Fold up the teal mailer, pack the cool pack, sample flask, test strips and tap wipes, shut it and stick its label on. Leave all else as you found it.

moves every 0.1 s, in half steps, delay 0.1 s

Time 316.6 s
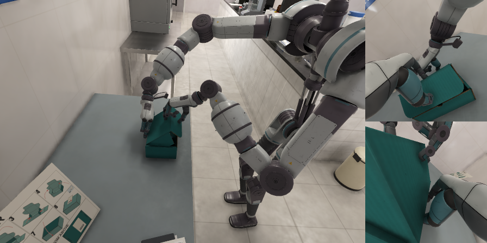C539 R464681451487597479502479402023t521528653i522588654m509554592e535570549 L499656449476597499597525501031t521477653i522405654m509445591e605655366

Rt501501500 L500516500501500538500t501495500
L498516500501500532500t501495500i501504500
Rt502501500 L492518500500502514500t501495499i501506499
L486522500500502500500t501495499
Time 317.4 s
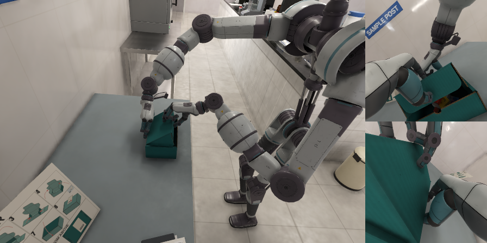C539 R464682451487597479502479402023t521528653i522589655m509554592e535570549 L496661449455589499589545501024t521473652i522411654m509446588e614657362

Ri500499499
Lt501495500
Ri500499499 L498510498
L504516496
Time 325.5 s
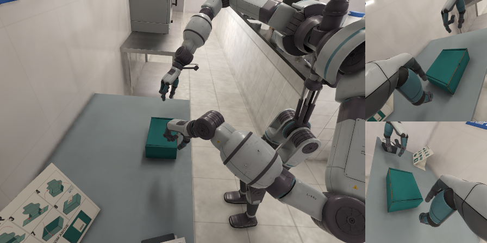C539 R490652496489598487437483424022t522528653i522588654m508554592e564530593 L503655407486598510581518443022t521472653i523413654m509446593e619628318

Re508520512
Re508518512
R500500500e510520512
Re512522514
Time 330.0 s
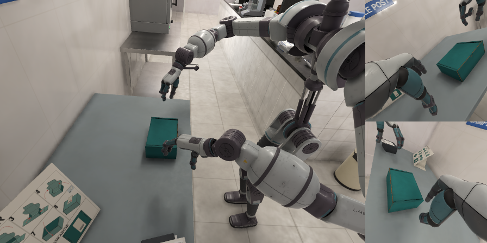C539 R490652496488598487437483424022t522528653i522588654m508554592e584578608 L510654382474596511588529462098t521502655i530385654m506382654e644620305

L533500395502474514500t500498498i500510500m500511500e606492499
L533500393502474514500t500494499i500510500m500511500e604506515
L533502393502472514500t500491499i500511500m500511500e601516527
L533500395500472514500t500490500i500511500m500511500e597524537
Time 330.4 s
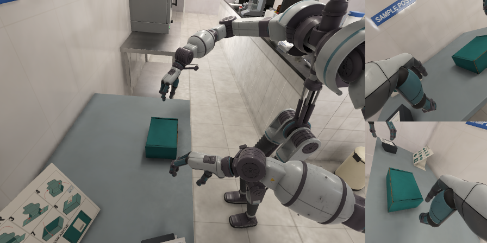C539 R490652496489598487437483424022t522528653i522588654m508554592e584578608 L517654361463592508590538480078t522495653i529398654m506396654e666617304

L533502395500472514500t500490500i500510500m500511500e591530545
L533502395500472514500t500489500i500505500m500505500e580534553
L533500395500472514500t500489500i500503500m500505500
L533498395498472514500t500490500
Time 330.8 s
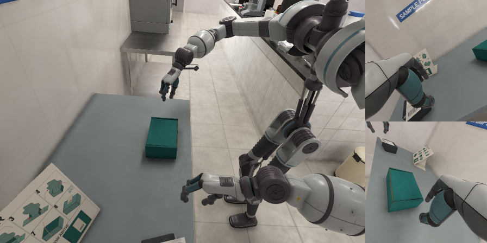C539 R490653496489598487437483424022t522528653i522588654m508554592e584578608 L524654339453588501588547498052t521483653i529411654m506409654e684621312

L533504395498472514500t500494499i500506499m500504499
L533502395498472514500t500501500i500501500m500501500
L531500401498474514500t500499500m500499500
L520502437496482508500t500495500i500502500m500501500
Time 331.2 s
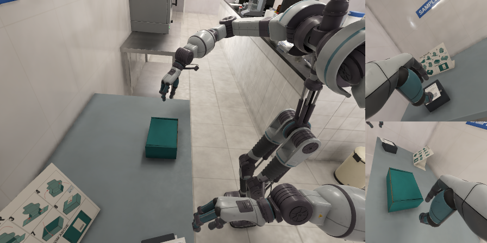C539 R490652496489598487437483424022t522528653i522588654m508554592e584578608 L530653317445583491582555514040t522474653i529414654m506413654e696628323

L507502476t501483497i500510498m500505499
L498500496t500499500i500498500m500499500
L500500500500498500500
L500506500500498504500t499505502i500498502m500500501
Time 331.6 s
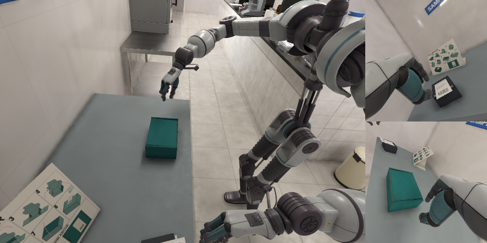C539 R490652496488598487437483424022t522528653i522588654m508554592e584578608 L533653308443581486579559519027t522464652i529419653m506415654e698632329

L496526504497500516500t500500501i500501500m500501500
L494552510493500528500t501487497i500509498m500505499
L491566516491500534500t500498500i500502500m500502500
L489568518491500536500t500495499i500502500m500501500
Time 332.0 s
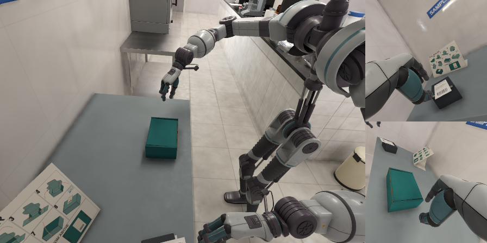C539 R490652496489598487437483424022t522528653i522588654m508554592e584578607 L532658309436575484573566518030t522466653i529417654m506415654e699638337

L487568516491500538500t501488497i500508498m500504499
L488568514493500536500t500502500i501500500m500500501
L476558509493500528500t499507502i500496501m500500501
L462542501495500520500i500494502
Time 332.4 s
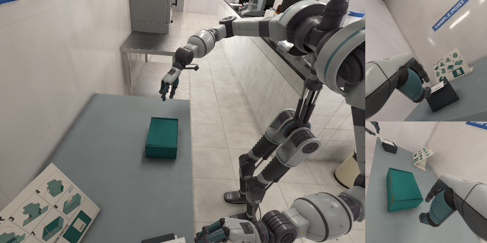C539 R490652496489598487437483424022t522528653i522588654m508554592e584578608 L529671312419555480553584513017t522458651i530423653m506418654e695652356

L460522495498500510500
L466510493
L472504491
L476502493
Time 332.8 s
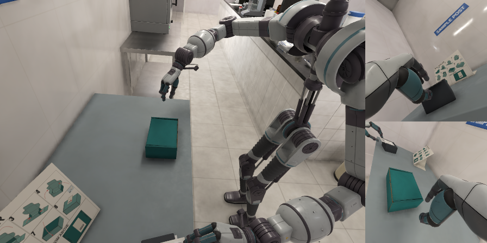C539 R490652496489598487437483424022t522528653i522588654m508554592e584578608 L521677312414547479545588511030t521467653i530417655m506417655e686657359

L486500496
hold
hold
hold
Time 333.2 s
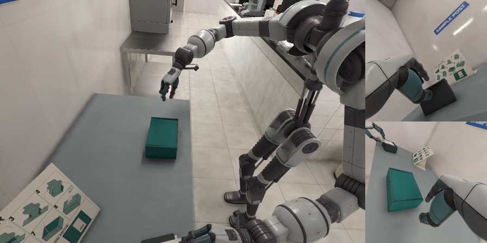C539 R490652496489598487437483424022t522528653i522588654m508554592e584578608 L518677311414547479546588511030t521467653i530417655m506417655e683657358

Lt500495500i500505500m500504500
Lt500494500i500506500m500505500
Lt500494500i500506500m500506500
Lt500495500i500506500m500506500
Lt500495500i500506500m500506500
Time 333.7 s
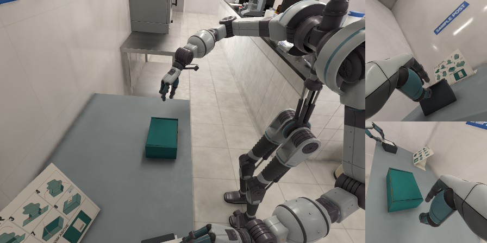C539 R490652496489598487437483424022t522528653i522588654m508554592e584578608 L518677311414547479546588511018t521461653i530423655m506423655e683657358

Lt500495500i500507500m500506500
Lt500495500i500507500m500506500
Lt500495500i500507500m500506500
Lt500495500m500506500
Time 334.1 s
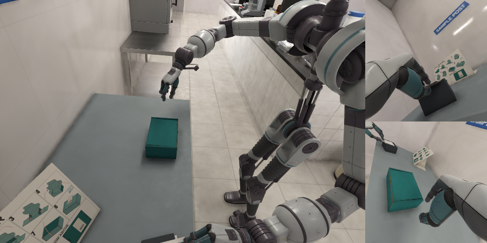C539 R490652496489598487437483424022t522528653i522588654m508554592e584578608 L518677311414547479546588511003t521455654i530432655m506430655e683657358

Lt500494499i500503499
Lt500496498i500505498m500501499
Lt501492497i500507497m500502498
Lt501489496i500510497m500503498
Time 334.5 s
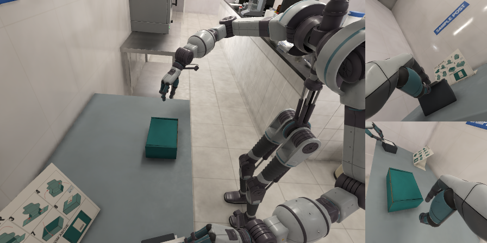C539 R490652496489598487437483424022t522528653i522588654m508554592e584578608 L518677311414547479546588511000t521453653i530434655m506433655e683657358

Lt501488496m500504498
hold
Li499509496
hold
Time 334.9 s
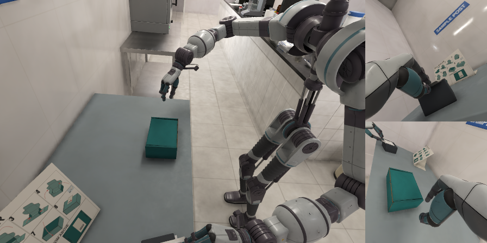C539 R490652496489598487437483424022t522528653i522588654m508554592e584578608 L518677311414547479546588511000t521452653i530435655m505434654e683657358

hold
L496482500
L492462500
L492450500
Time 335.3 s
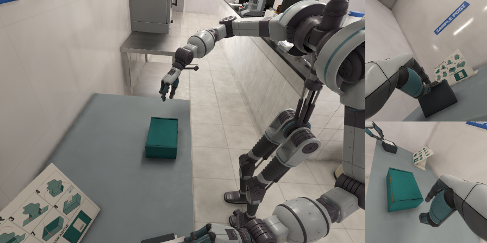C539 R490652496489598487437483424022t522528653i522588654m508554592e584578608 L517675311414547479546588511000t521451653i530435655m505434654e683657358

L494448500
L496448500
L496448498
L496450500
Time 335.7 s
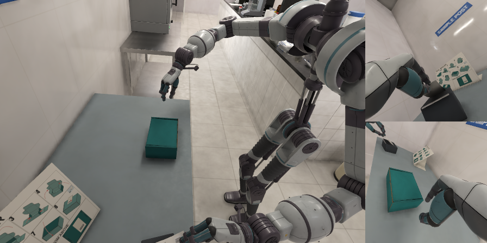C539 R490652496489598487437483424022t522528653i522588654m508554592e584578608 L516664310414547479546588511000t521451653i530435655m505434654e683656356

L498450500
L500450500
L500450500
L498450500
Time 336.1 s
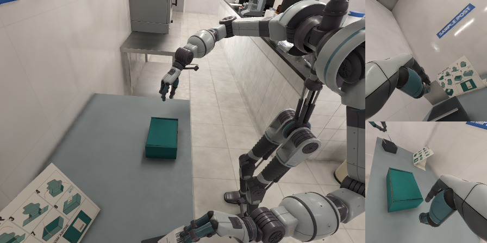C539 R490652496489598487437483424022t522528653i522588654m508554592e584578608 L516654310414547479546588511000t521451653i530435655m505434654e684655354

L498456500
L500470500
hold
hold
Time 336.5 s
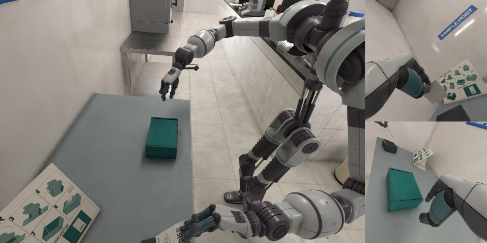C539 R490652496489598487437483424022t522528653i522588654m508554592e584578608 L516646310414547479546588511000t521451653i530435655m505434654e684654351

hold
hold
L498500500
L498500498
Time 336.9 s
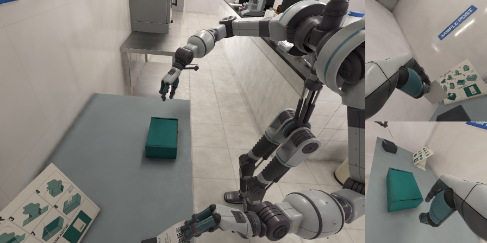C539 R490652496489598487437483424022t522528653i522588654m508554592e584578608 L516646310414547479546588511000t521451653i530435655m505434654e684654351

L498500498
hold
hold
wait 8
Le502496492
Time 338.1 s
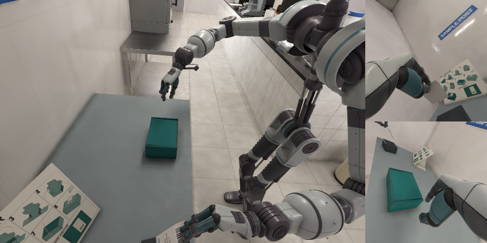C539 R490652496489598487437483424022t522528653i522588654m508554592e584578608 L515646310414547479546588511000t521451653i530435655m505434654e684654351

Le502494490
Le502494490
Le502494490
Le504492486
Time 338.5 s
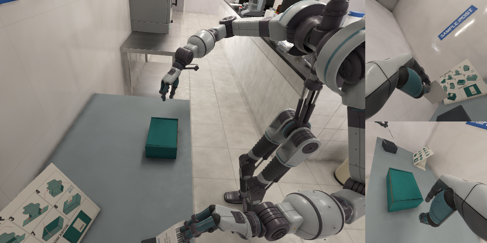C539 R490652496489598487437483424022t522528653i522588654m508554592e584578608 L515646310414547479546588511000t521451653i530435655m505434654e684653351

Le507490482
hold
L500502500e507484474
Le509480470
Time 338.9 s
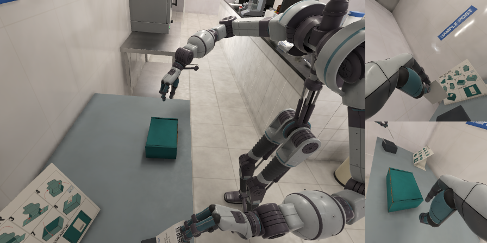C539 R490652496489598487437483424022t522528653i522588654m508554592e584578608 L515646310414547479546588511000t521451653i530435655m505434654e684653350

Le509474460
Le512464446
Le512452432
Le511438418
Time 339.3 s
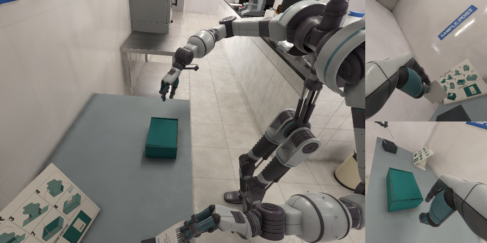C539 R490653496489599487437483424022t522528653i522588654m508554592e584578608 L515647310414547479546588511000t521451653i530436655m505434654e686648342

Le505426408
Le499416404
Le491420414
Le492448448
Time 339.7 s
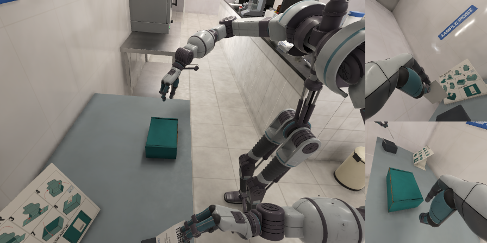C539 R490652496489598487437483424022t522528653i522588654m508554592e584578608 L515646310414547478545588511000t521451653i530436655m505434654e687633324

hold
hold
hold
hold
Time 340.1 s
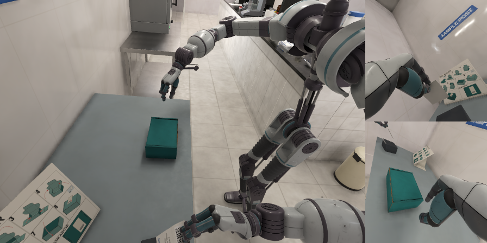C539 R490652496489598487437483424022t522528653i522588654m508554592e584578607 L515647310414547478546588511000t521451653i530436655m505434654e686627318

R490502486500488494500t500501500 L493500544500502500500
R481508471498474490500t499503500i500497500 L487502590500504500500
R473510465498468488500 L482504613500506500500
R473510467500468488500 L482502613500506500500
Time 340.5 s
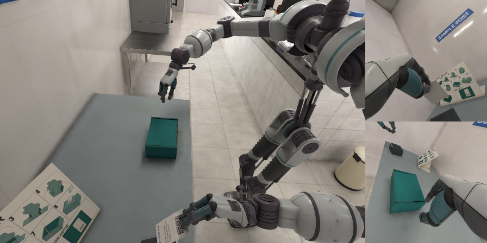C539 R488653492494599486446485417020t521530653i522587654m508554592e580578605 L514647322414547480546588510000t521451653i530435655m505434654e686630321

R475506465500468488500t500503500 L484500612500506500500
R477506463500468488500t501511498i501490498m500500498 L486502610500508500500
R477508463500466488500t500500501i500500501m500500501 L486502610502508500500t501491497m501504498
R477508463502466488500t500504499i500497500m500501500 L484500612502508500500
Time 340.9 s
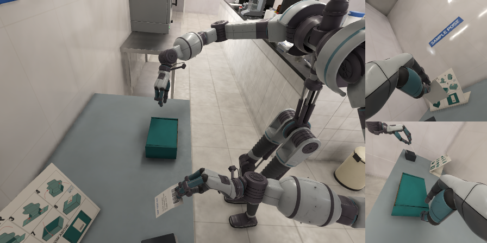C539 R484655485506599486465489407010t522537652i523580653m509554591e569583594 L510647345413547483546588508000t521451653i530436655m505434654e681637326

R477508463504468490500t500495501i500504501m500501502 L482502611500506500500
R475508463504468490500i500502500e440506428 L482502611500508500500
R475508463504468488500m500500501 L484502610
R479508465504470490500t500498500 L487502608500508500500
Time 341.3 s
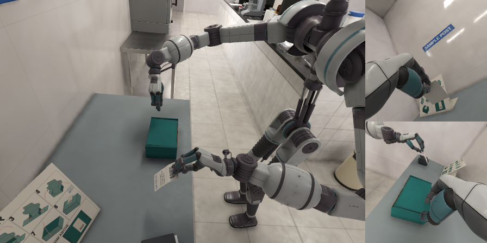C539 R479656478516598490487492401016t522533653i523584654m509555593e557586580 L506647368413547487547588507000t521451653i530436655m506434654e674644332

R487504478504480494500 L484500610500508500500
R494500492 L484500612502508500500
L486500612502508500500e464540559
L486502612500508500500
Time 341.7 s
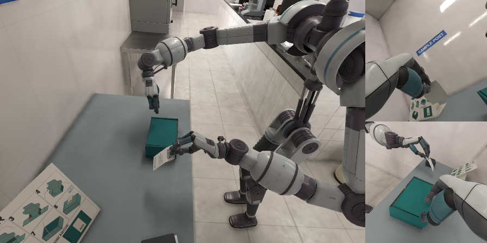C539 R477657474521598495499495400017t521532653i523584654m509555593e549587569 L503648391412547491547588505000t521451653i530436655m506434654e666652341

L484502612500506500500
L484502610500506500500
L484502610500508500500
L485502608500508500500
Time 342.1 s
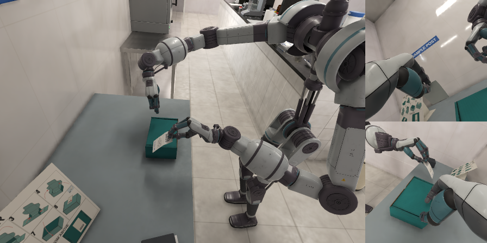C539 R477657474521598495499495400017t521532653i523584654m509555593e549587569 L500648415412547494547588503000t521451653i530436655m506434654e658660355

L484502610502506500500
L484502612502506500500e465526577
L484502612500508500500e465522577
L485508606500508500500e468518569
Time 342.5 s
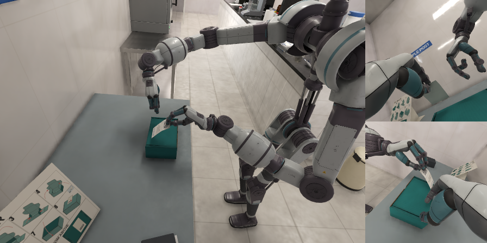C539 R477657474521598495499495400017t521532653i523584654m509555593e549587569 L496649437412547498547588501000t521451653i530436655m506434654e650666369

L487534586e478512555
L494564560
L505558530500504500500
L514538508
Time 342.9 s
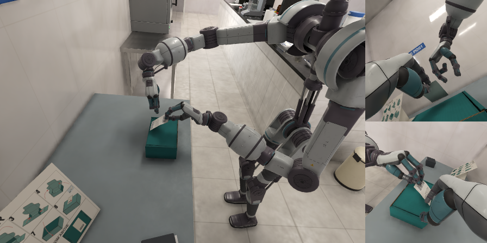C539 R477657474521598494499495400017t521532653i523584654m509555593e549587569 L494657454412547500547588500000t521451653i530436654m506434654e645669382

L518524499
L520524499
L520526501
L518526501
